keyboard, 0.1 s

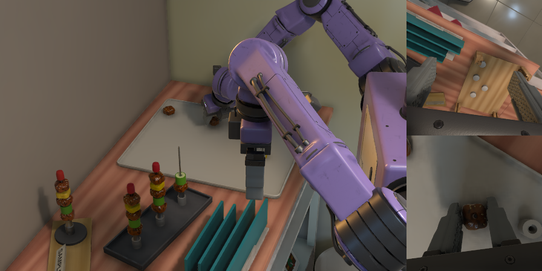R 2 1058 1671, -22 84 50, 92 0 40, 34. L 72 687 903, 0 100 0, -11 0 -99, 94. Base. Camera 1089, -1 56 83, 100 3 0

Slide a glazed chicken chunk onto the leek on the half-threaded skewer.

R> a3 r14 s11 q1 x4
